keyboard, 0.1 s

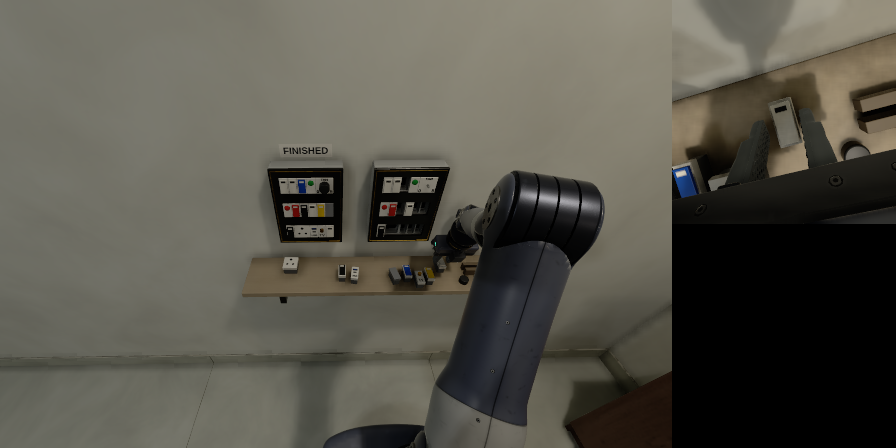R 334 611 563, 0 94 33, 100 0 1, 31. Base. Camera 1459, 0 64 77, 100 0 0

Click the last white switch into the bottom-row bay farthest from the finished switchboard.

> f1
